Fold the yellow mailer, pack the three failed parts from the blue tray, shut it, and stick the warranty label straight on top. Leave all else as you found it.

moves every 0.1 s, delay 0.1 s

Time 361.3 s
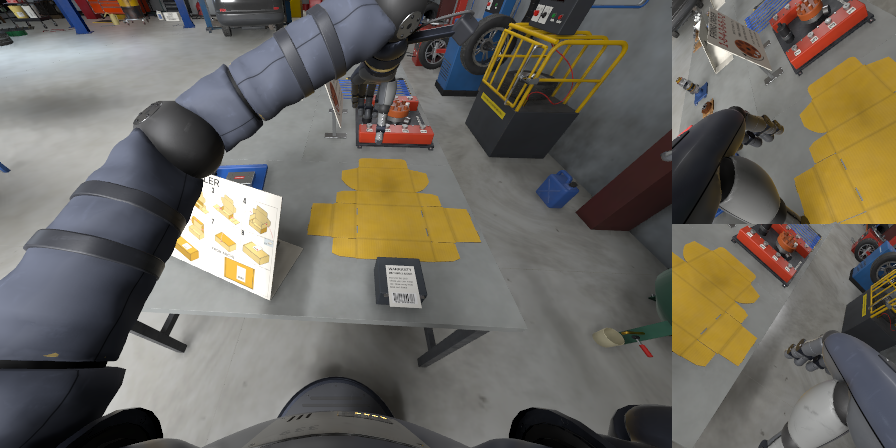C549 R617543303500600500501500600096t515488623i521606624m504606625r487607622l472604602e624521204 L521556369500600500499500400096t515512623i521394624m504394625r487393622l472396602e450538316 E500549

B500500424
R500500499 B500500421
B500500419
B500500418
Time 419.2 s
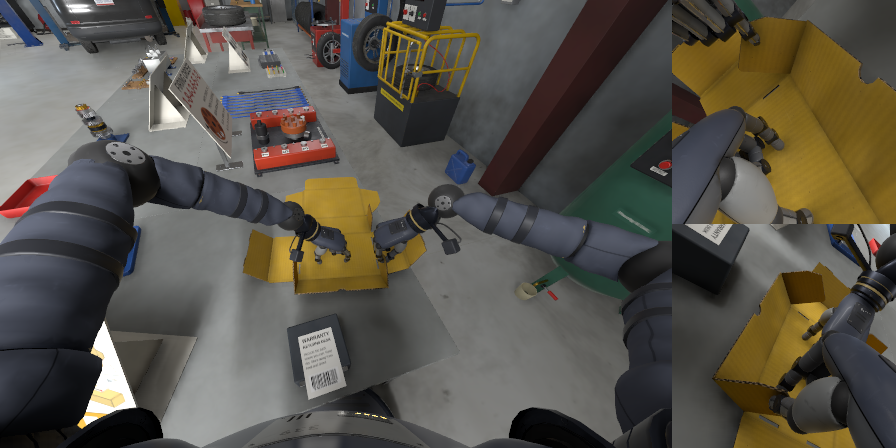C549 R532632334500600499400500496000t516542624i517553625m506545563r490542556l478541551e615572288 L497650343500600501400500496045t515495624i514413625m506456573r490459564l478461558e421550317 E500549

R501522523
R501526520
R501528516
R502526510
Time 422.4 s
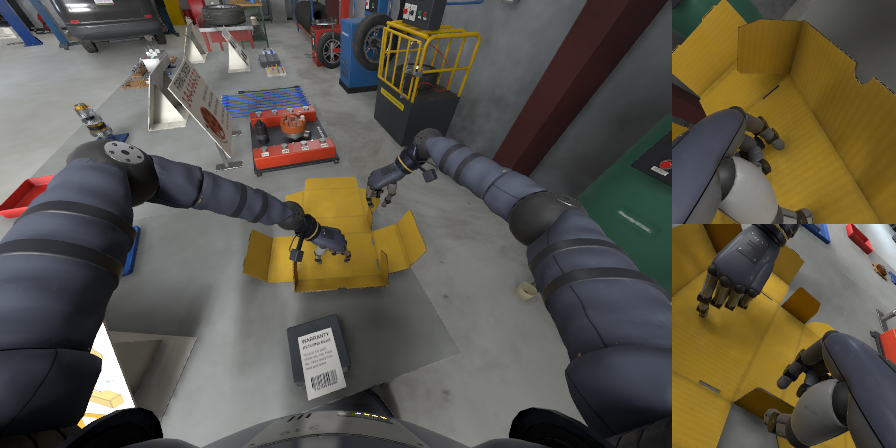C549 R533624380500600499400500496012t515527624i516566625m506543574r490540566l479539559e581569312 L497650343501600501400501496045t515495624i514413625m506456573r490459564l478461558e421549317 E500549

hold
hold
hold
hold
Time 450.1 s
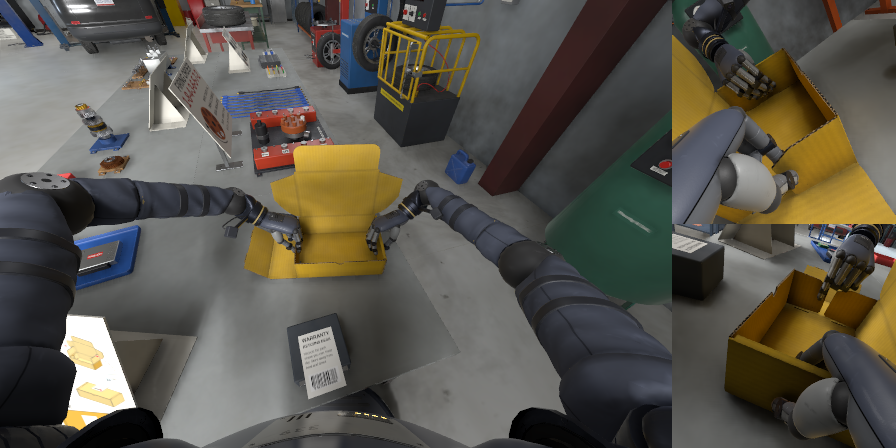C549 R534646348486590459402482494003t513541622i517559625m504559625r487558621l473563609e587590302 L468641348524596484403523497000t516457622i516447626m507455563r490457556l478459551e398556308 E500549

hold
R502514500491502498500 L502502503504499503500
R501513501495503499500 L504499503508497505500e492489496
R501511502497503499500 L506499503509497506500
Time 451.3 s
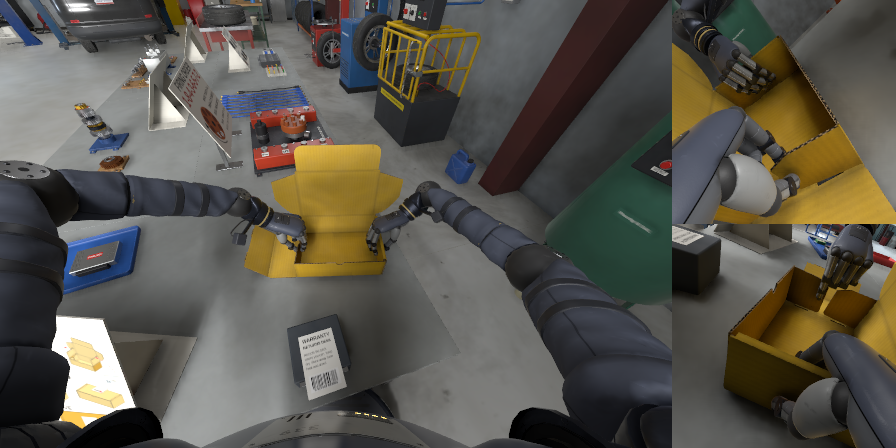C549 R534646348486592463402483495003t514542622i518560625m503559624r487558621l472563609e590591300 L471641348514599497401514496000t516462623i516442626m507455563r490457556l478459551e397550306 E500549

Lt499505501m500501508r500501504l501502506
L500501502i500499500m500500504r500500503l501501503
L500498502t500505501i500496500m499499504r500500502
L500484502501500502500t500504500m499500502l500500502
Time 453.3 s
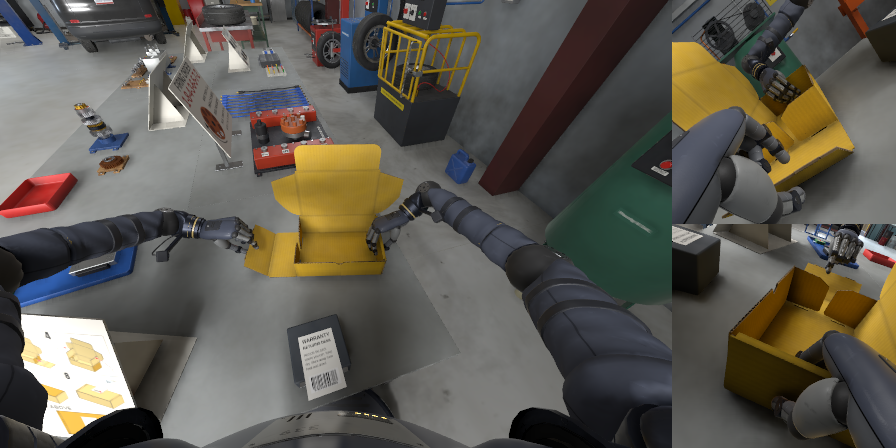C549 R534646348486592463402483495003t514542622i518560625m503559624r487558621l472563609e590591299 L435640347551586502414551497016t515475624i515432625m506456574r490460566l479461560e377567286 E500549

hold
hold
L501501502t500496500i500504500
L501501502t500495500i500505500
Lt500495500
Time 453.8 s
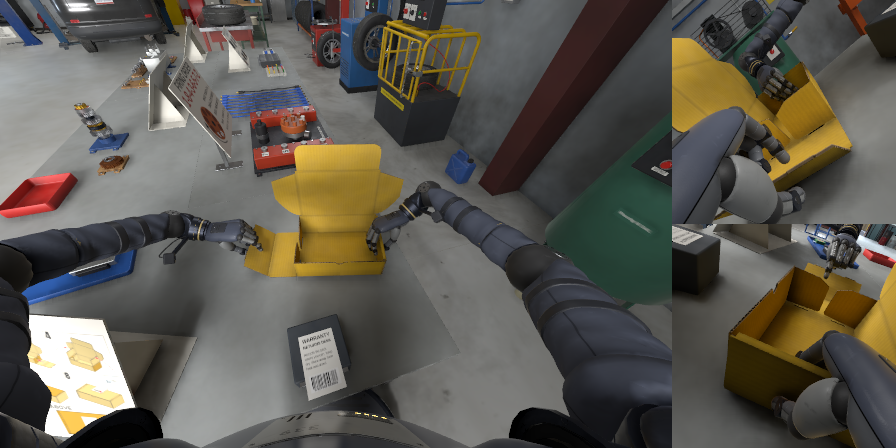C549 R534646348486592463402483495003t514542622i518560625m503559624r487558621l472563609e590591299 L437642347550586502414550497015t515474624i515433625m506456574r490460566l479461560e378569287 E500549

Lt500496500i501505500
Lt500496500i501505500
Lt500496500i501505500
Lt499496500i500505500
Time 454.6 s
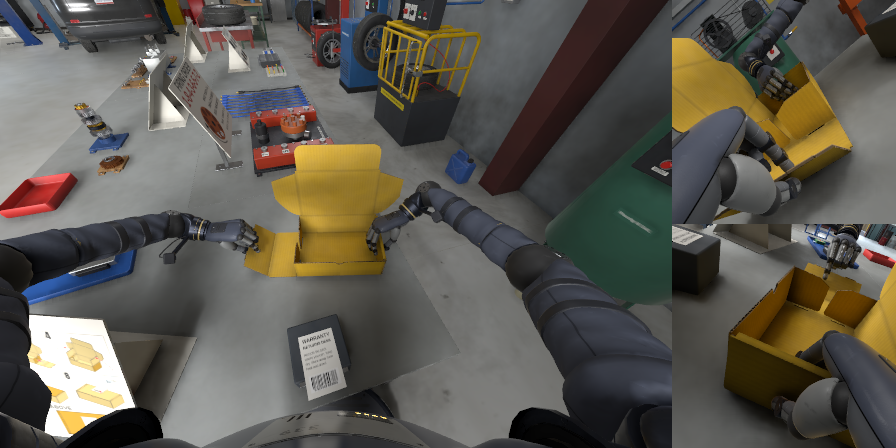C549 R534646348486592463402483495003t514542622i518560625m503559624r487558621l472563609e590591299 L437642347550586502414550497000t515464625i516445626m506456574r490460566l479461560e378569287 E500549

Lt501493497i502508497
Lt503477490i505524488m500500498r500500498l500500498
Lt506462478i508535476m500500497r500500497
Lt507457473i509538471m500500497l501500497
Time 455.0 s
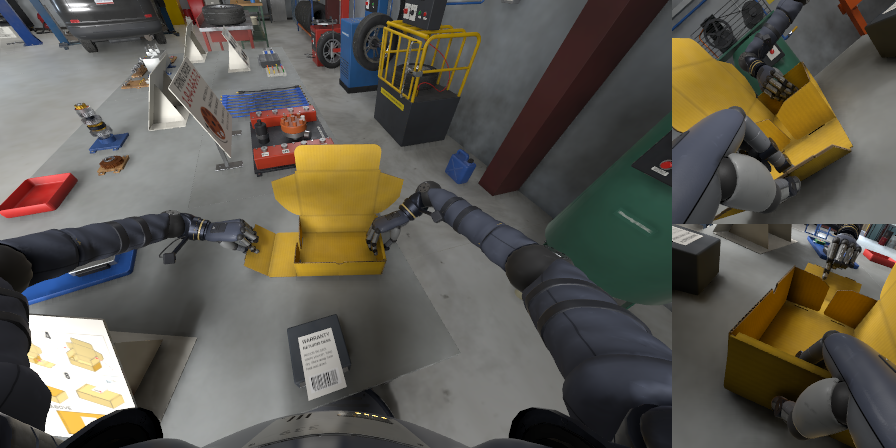C549 R534646348486592463402483495003t514542622i518560625m503559624r487558621l472563609e590591299 L437642347550586502414550497000t515463624i517449625m506456574r490460566l479461559e378569287 E500549

Lt506457473i509538472m500500497r500500497
Lt506458474m500500497r500500497l501500498
Lt506459475i509539472m500500497l500500498
Lm500500497r500500497l500500498
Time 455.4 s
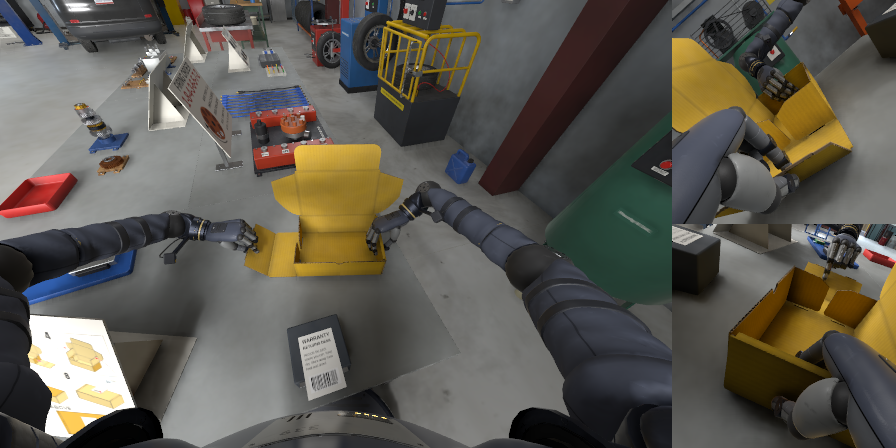C549 R534646348486592463402483495003t514542622i518560625m503559624r487558621l472563609e590591299 L437642347551586502414551497000t515460623i517449625m506456570r490460562l479461556e378569287 E500549

L501500502500500501500
L507493502500500505500m500500497r500499497l500499498
L516485502499500509500
L525479503499500513500m500500497r500499498l500499498e500470507
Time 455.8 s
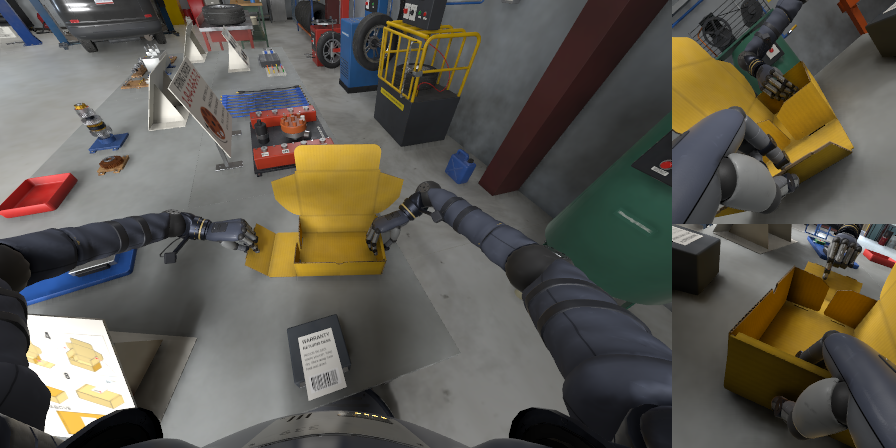C549 R534646348486592463402483495003t514542622i518560625m503559624r487558621l472563609e590591299 L438641347548588502412548497000t515460623i517449625m506456566r490460559l479460554e378567287 E500549

Re499500501 L530478503499500516500
R501509501498501500500 L531478504499500518500
L529479504499501518500t507463477i510542470m500499499r499499499l500499499e514466516
L528479503499501517500e516468515
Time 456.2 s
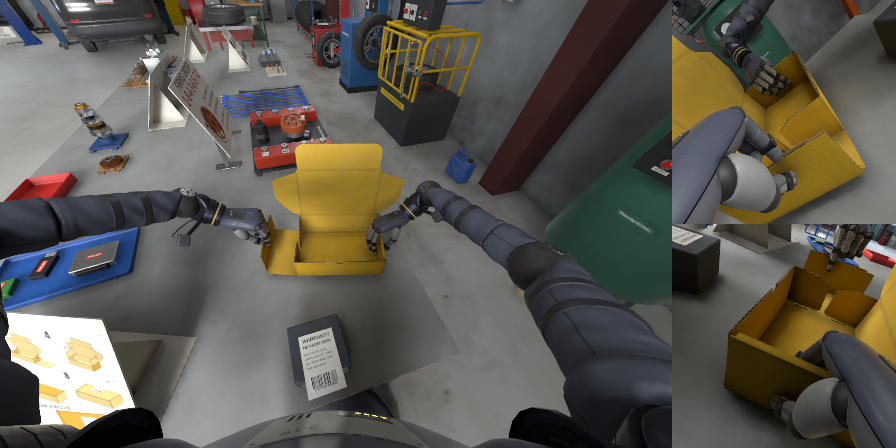C549 R534646348486592463402483495003t514542622i518560625m503559624r487558621l472563609e590590300 L449631347527596502404527496000t515458623i517447625m506456564r490459557l479459552e379552291 E500549

L528479503499500516500e519472516
L528482503499500512500r500499499e519478515
L528485503499500508500e517486513
L528489503
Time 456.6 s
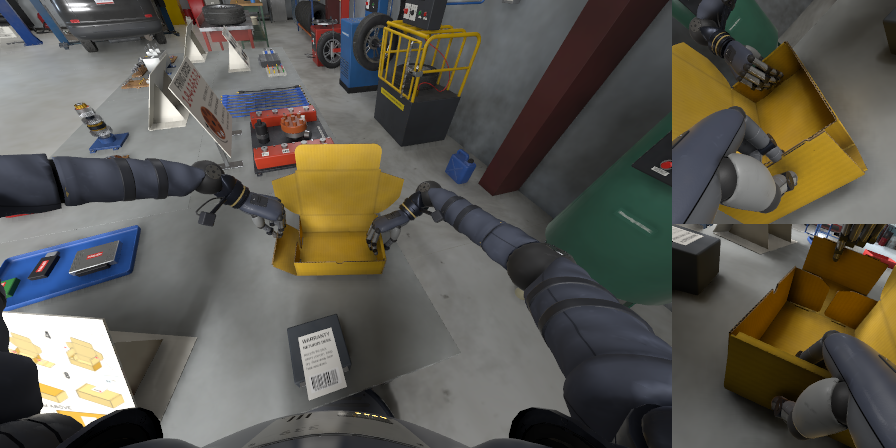C549 R534646348485592463402482495003t514542622i518560625m503559624r487558621l472563609e590590300 L459623348503600501400503496000t515457623i517447625m506455563r490458556l478458551e387540297 E500549

L527492503
L518497503
L505502503
L484506502499501496500
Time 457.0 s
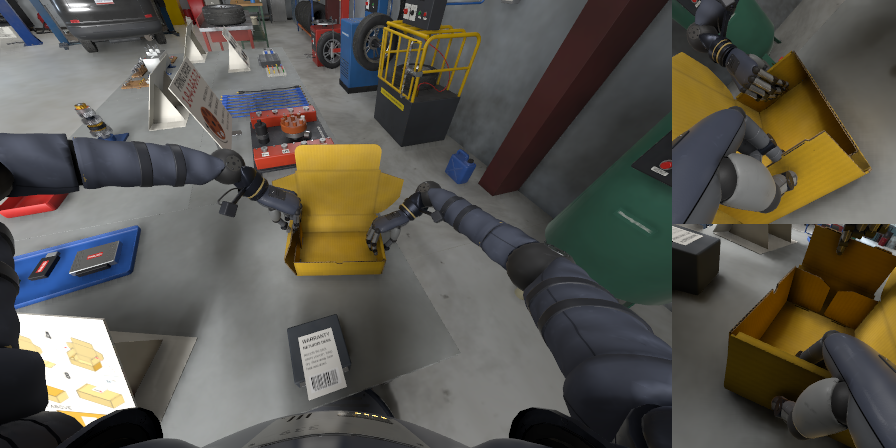C549 R534646348485592463402482495003t514542622i518560625m503559624r487558621l472563609e590590300 L468618348499600501400499496000t515457623i516447625m506455563r490458556l478458551e393536301 E500549

L467510501499500493500
L457516500500500489500t507464478i510543469r500499500
L459518500500500487500t505472485i507535479
L474513501500500491500t501490496i502513495r500500499
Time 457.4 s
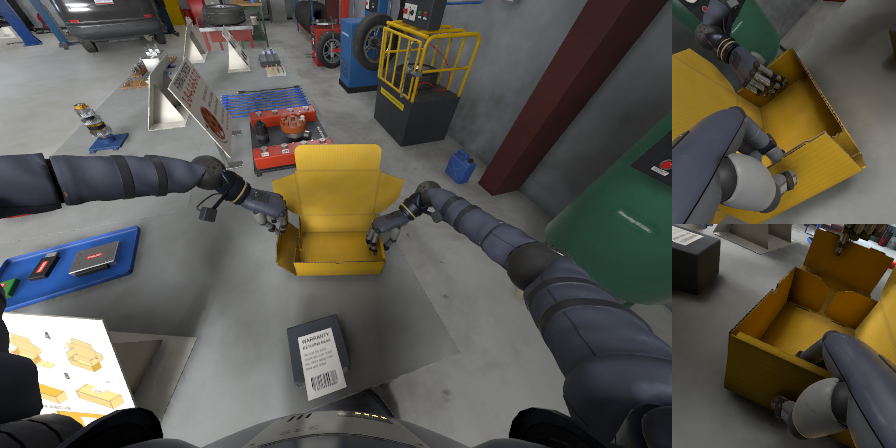C549 R534646348485592463402482495003t514542622i518560625m503559624r487558621l472563609e590590300 L457621348508600501400508496000t515457622i516447626m506455563r490458556l478458551e383544294 E500549

L491506501t500501500i500499500r500501500
Lt500502500i500498500
Lt501502500i500497500
Lt501503500i500496500
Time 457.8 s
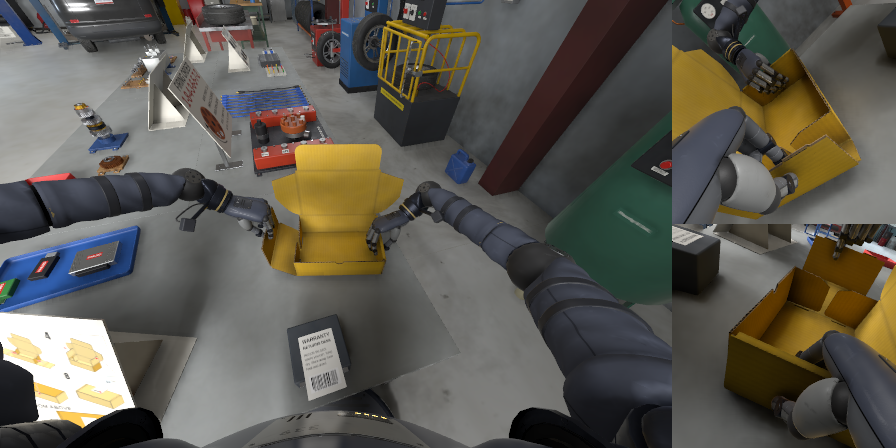C549 R534646348485592463402482495003t514542622i518560625m503559624r487558621l472563609e590590300 L451624347516599501401516496000t514460623i516445626m506455563r490458556l478458551e379550290 E500549

Lt501508500i499493499m500502503r500500503l500501501
Lt500507501i499494500m500501504r500501503l501502505
Lm500501508r500501507l500501504
Lt500502501l500501503
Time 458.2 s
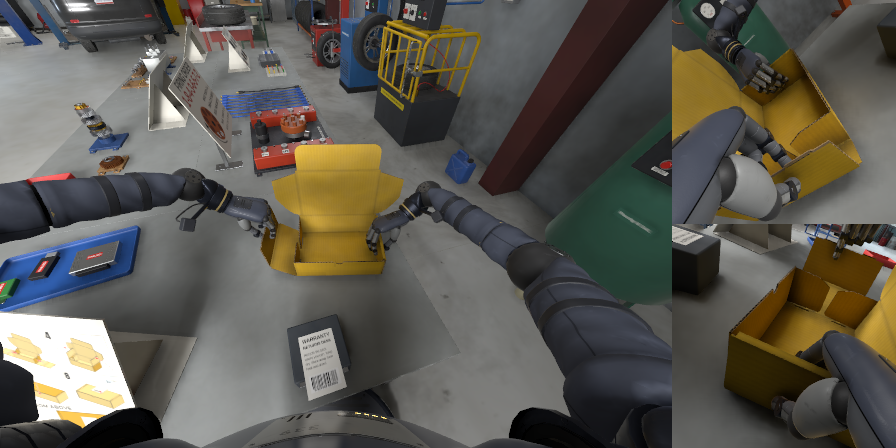C549 R534646348485592463402482495003t514542622i518560625m503559624r487558621l472563609e590590300 L451624347516599501401516496004t515466623i516439625m506456565r490459558l478459553e379550290 E500549

L500499502t500504501i499497500m500500503l500500502
L497490502m500500502r500500502
L493480502500500498500m500500502r500500502l500500502
L490476501500500496500t500501500i500499500r500500502
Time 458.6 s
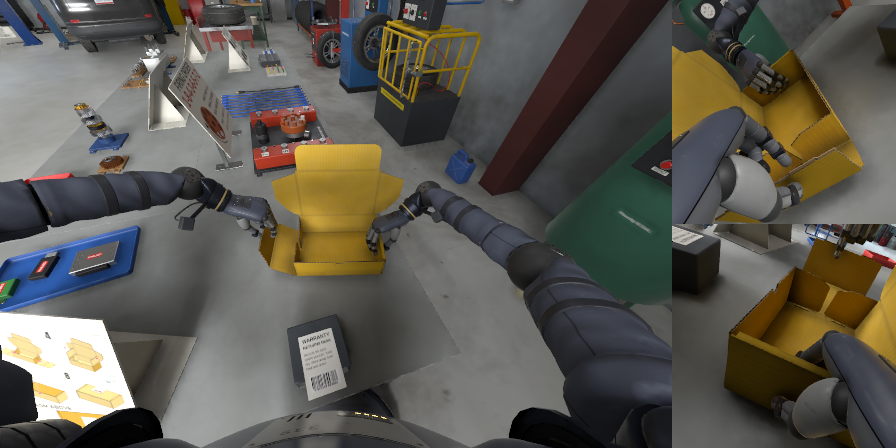C549 R534646348485592463402482495003t514542622i518560625m503559624r487558621l472563609e590590300 L450622347516599501401516496010t515471625i515436626m506456571r490459564l478460557e378549289 E500549

L488479500500500494500m500500502l500500502
L485482500500500491500
L484487499500500490500l501500501
L490493500500500493500m500500501
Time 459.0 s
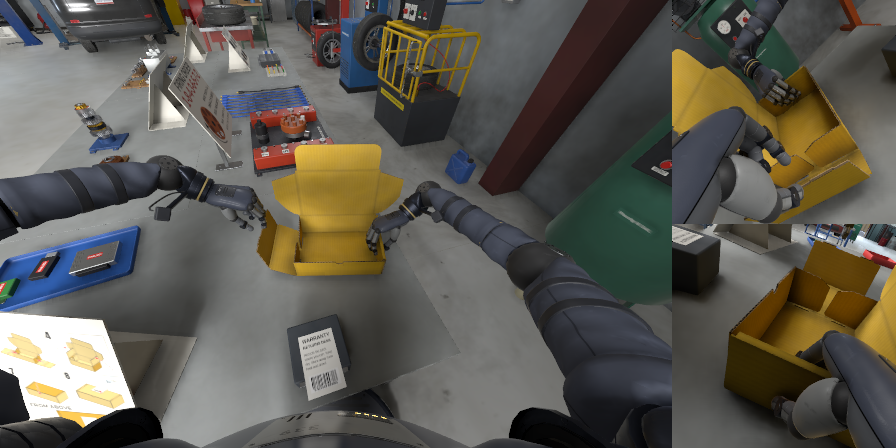C549 R534646348485592463402482495003t514542622i518560625m503559624r487558621l472563609e590590300 L445612347525597502403525496011t515471625i515435626m506457574r490459566l478460559e374548284 E500549

Ll501501501
hold
L501501503
hold
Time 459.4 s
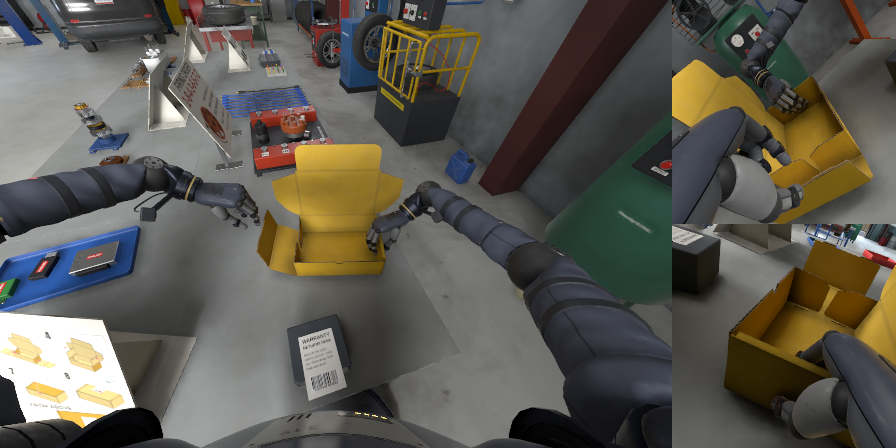C549 R534646348485592463402482495003t514542622i518560625m503559624r487558621l472563609e590590300 L443610346531595502405531496011t515471625i515434626m506457574r490459566l479461560e372550281 E500549

Lt500505501i500494501m500500504r500501501
Lt500517502i500481502m499495522r500503512l500501504
Lt500530501i502471501m497473543r498493538l501500525
Lt500534498i505471499m496449545r496455554l497477545
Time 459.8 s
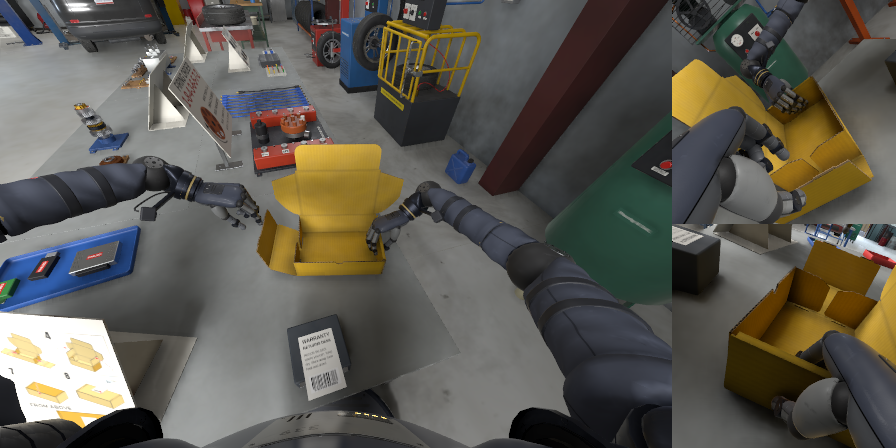C549 R534646348485592463402482495003t514542622i518560625m503559624r487558621l472563609e590590300 L443610346531595502405531496027t515481626i515422628m506456588r490462573l479462562e372550281 E500549

Lt500525496i506478496m498448528r495434542l491443540
Li504488497m501466509r498449519l492440519
Lm501481500r502476501l496457498
Lr502489498l500484494
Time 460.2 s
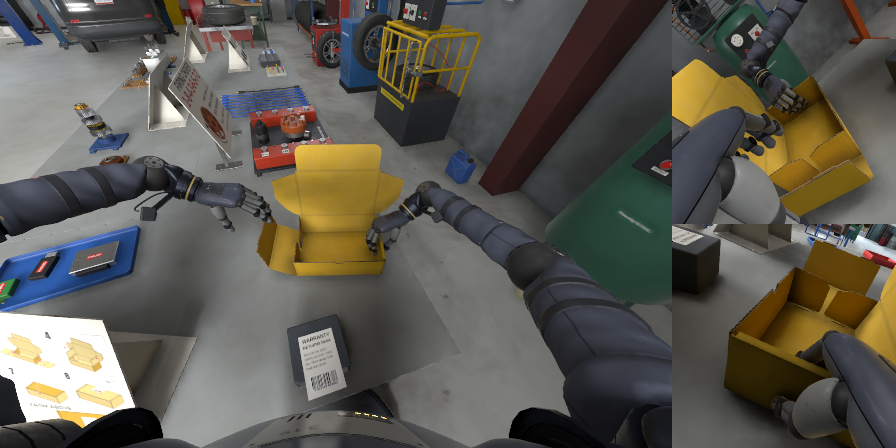C549 R534646348485592463402482495003t514542622i518560625m503559624r487558621l472563609e590590300 L443610346531595502405531496096t515511623i521395624m503401626r486402624l472407607e372550281 E500549

Ll501494497
Ll500496498
Ll500498499
Ll500499499
Le502494503
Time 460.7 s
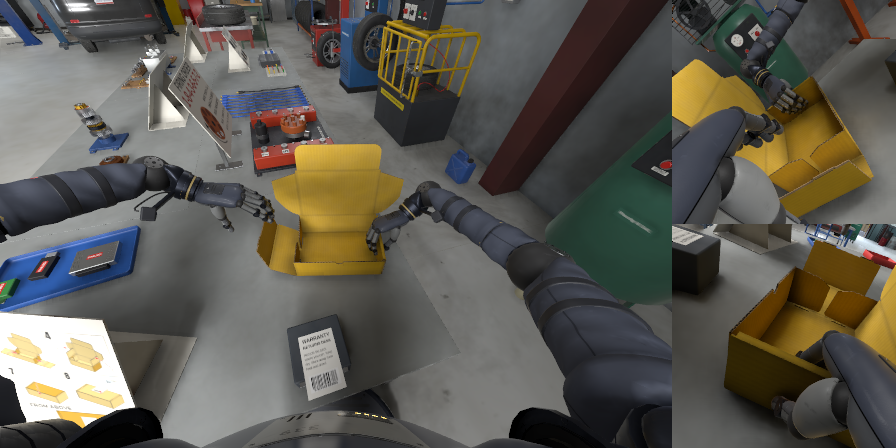C549 R534646348485592463402482495003t514542622i518560625m503559624r487558621l472563609e590590300 L443610346531595502405531496096t515512623i521394624m504394625r488394622l472396602e372550281 E500549

Le504487505
L501501502e505482505
L501502501499500500500e506483506
Le507481506
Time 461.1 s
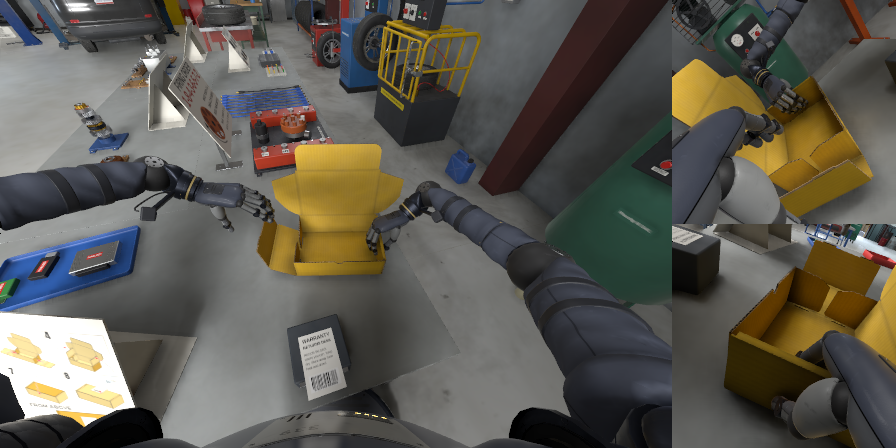C549 R534646348485592463402482495003t514542622i518560625m503559624r487558621l472563609e590590300 L443610346531595502405531496096t515512623i521394624m504394625r488394622l472396602e374545282 E500549

Le508482507
Le509481507
Le510481507
Le510483507
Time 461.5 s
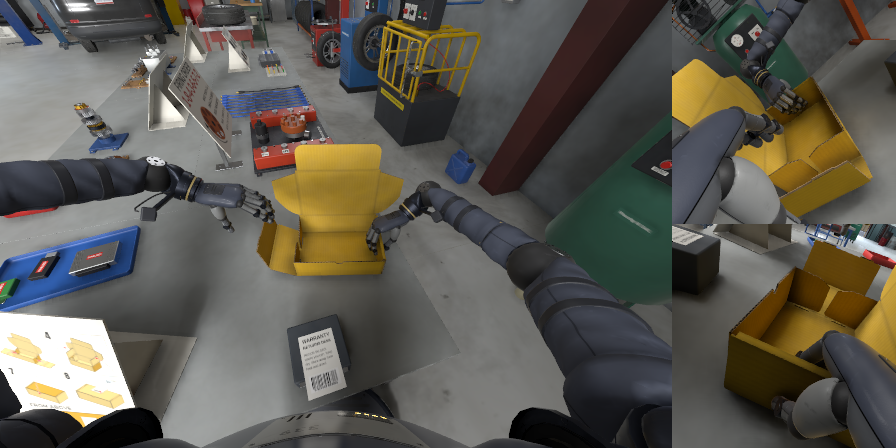C549 R534646348486592463402482495003t514542622i518560625m503559624r487558621l472563609e590590300 L443610346531595502405531496096t515512623i521394624m504394625r488394622l472396602e377537285 E500549

L500501503
hold
hold
hold
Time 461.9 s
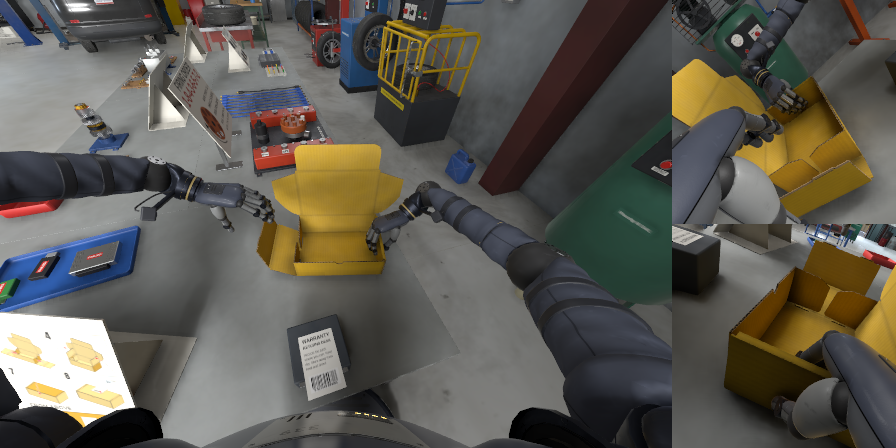C549 R534646348485592463402482495003t514542622i518560625m503559624r487558621l472563609e590590300 L443610346531595502405531496096t515512623i521394624m504394625r488394622l472396602e379532287 E500549

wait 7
L497502502500500497500t500496501i500503501m500501500r500501500l500501501
L494504502500500495500t500485501i500514501m500510500r500509500l500507504
L493505502500500494500t500483501i500515501m500512500r500511500l500509505e492515494
L494504502500499494500t500486501i500512500m500512500r500511500e491517493
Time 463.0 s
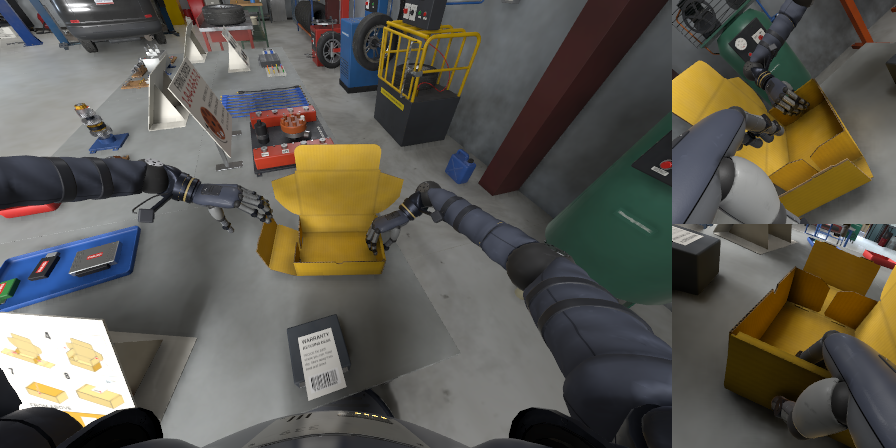C549 R534646348485592463402482495003t514542622i518560625m503559624r487558621l472563609e590590300 L441611346535594502406535496094t515507624i521399625m504396625r488396622l472397603e378535286 E500549

L493504502501499494500t500487500i500511500m500512500r500511500l501505503e492516494
L493504502501499494500t500486500i500512500m500512500r500511500l501508503e493514494
L493505502500499494500t500488500i500512500m500512500r500511500l501510502e494515495
L493505502500499494500t500490500i500512500m500512500r500511500l500512501e495515496
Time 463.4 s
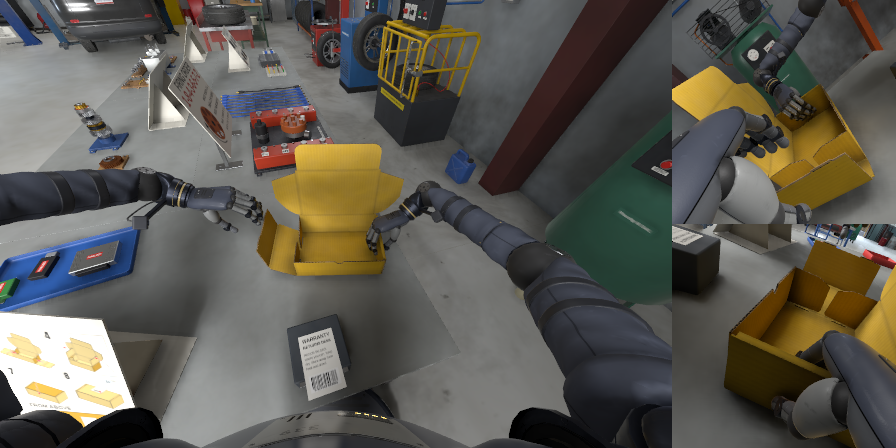C549 R534646348485592463402482495003t514542622i518560625m503559624r487558621l472563609e590590300 L439612347543590503410543496058t515488624i521417626m504413625r488411622l473407608e375541284 E500549

L494505502500500493500t500491500i500512500m500512500r500512500l499509500e496514496
L493504502500499494500t500492500i500512500m500512500r500512500e496513496
L493505502500499494500t500491500i500511500m500512500r500513500l500508499e497512497
L493505502500499494500t500491500i500506500m500511500r500513500l500510499e497514497
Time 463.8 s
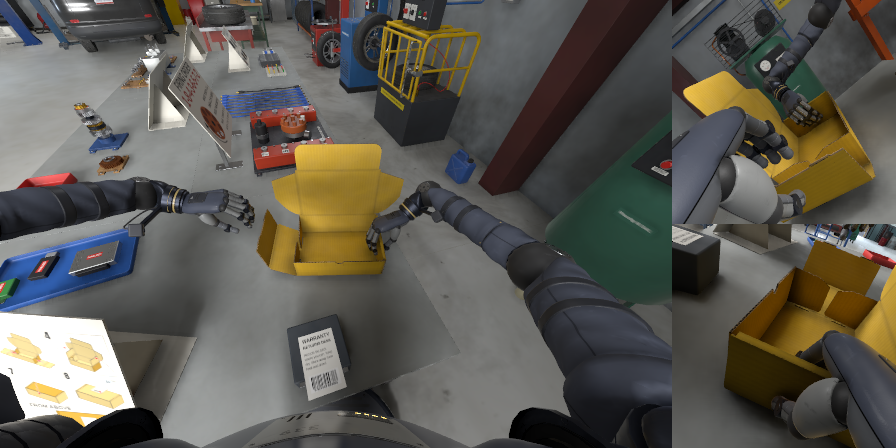C549 R534646348485592463402482495003t514542622i518560625m503559624r487558621l472563609e590590300 L436613347552586504415552495031t515476625i521432626m504428626r488426622l472421610e373547282 E500549

L494505502501499494500t500496500i500504500m500506500r500506500l500510500
L494504502501500494500t500496500m500504500r500505499l500507500
L494504502500500494500t501495498i500505499m500502499l500506500
L494505502500499494500t500498500i500501500m500501500l500503500e499513498
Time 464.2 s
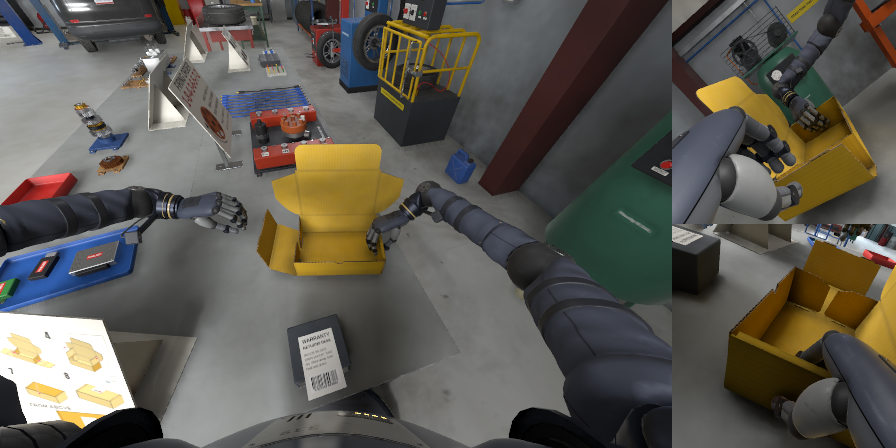C549 R534646348486592463402482495003t514542622i518560625m503559624r487558621l472563609e590590300 L433615347559580505420560495016t515469625i521438626m504438626r488437622l472432609e372552281 E500549

L496507502500499495500l500503500
L498508502500500496500
L501509503500500497500
L503510502500500498500
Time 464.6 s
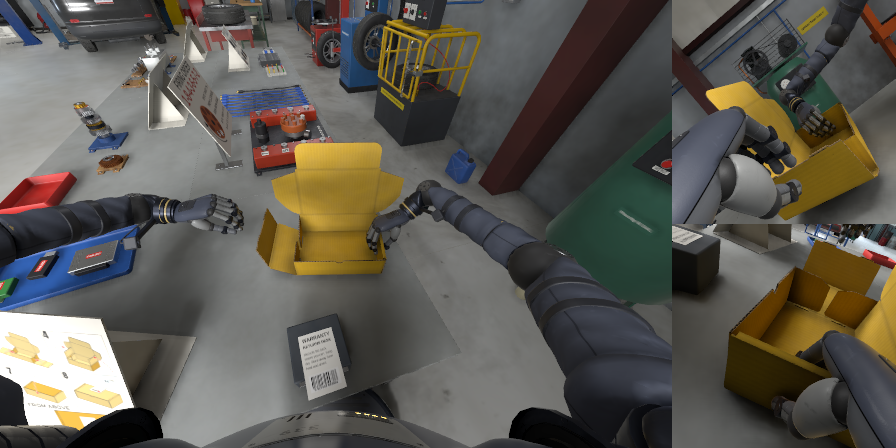C549 R534645348486592463402483495003t514542622i518560625m503559624r487558621l472563609e591590300 L431616347565576506425566494013t515467625i521440626m504439626r488439621l472436609e372556281 E500549

L504512502
L505513502
L507513502
L507513502
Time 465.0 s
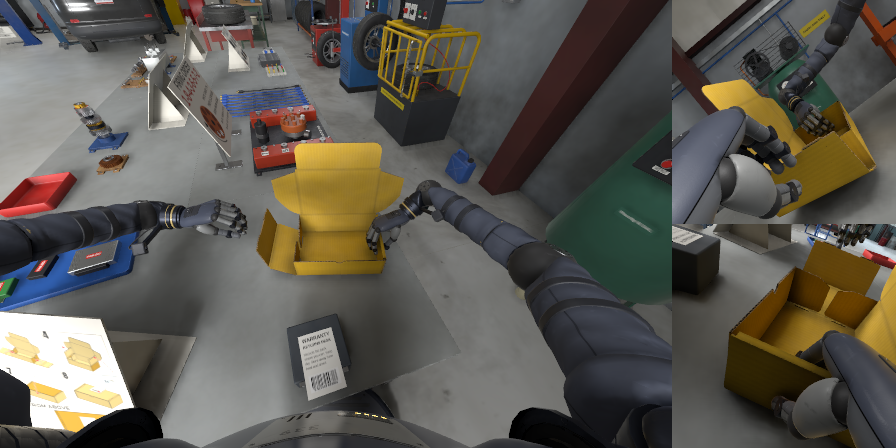C549 R534645348485592463402482495003t514542622i518560625m503559624r487558621l472563609e590590300 L433620347567574506426567494013t515467625i521440626m504439626r488439621l472437609e373559282 E500549

L507513502
L507513502
L507513502499500500500
L506512502
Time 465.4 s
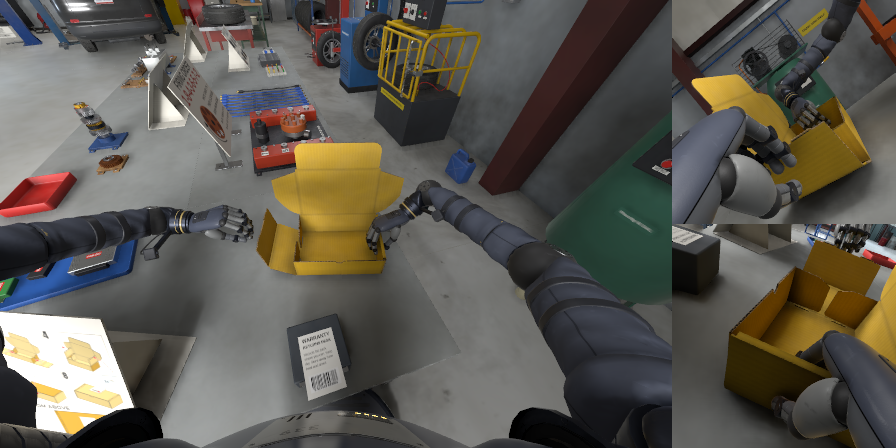C549 R534645348485592463402482495003t514542622i518560625m503559624r487558621l472563609e590590300 L436626347567574506426567494013t515467625i521440626m504439626r488439621l472437609e375562284 E500549

L504508502
hold
L500501502
hold
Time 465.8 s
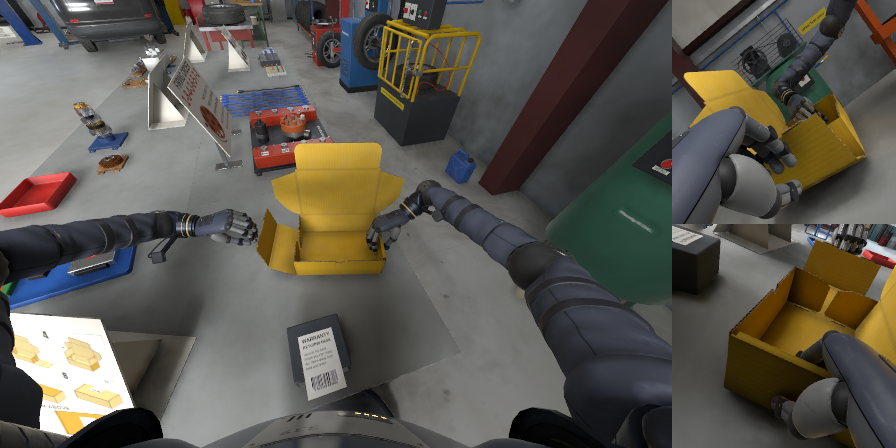C549 R534645348485592463402482495003t514542622i518560625m503559624r487558621l472563609e590590300 L437629347567574506426567494013t515467625i521440626m504439626r488439621l472437609e376564286 E500549

hold
hold
hold
L501500501
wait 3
L509505503t500503500i500497500m500498500r500497500l500497500
